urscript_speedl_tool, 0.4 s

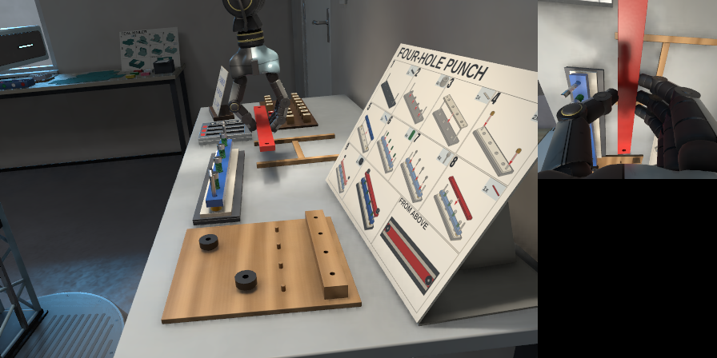R -36 268 957, 6 100 1, 100 -6 7, 26, tips 0 -26 175, 30 23 178, 0 24 178, -30 23 178. Base. Camera 360, -3 40 91, 100 8 0

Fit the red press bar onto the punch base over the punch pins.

speedl(in_tool([-0.156, -0.100, -0.115, 0.07, 0.00, 0.03]), a=5)
rq_move(236)
set_thumb([0.000, 0.000, 0.000])
set_index([0.000, 0.000, 0.000])
set_middle([0.000, 0.000, 0.000])
set_ring([0.000, 0.000, 0.000])
set_base([0.000, 0.000, 0.000])
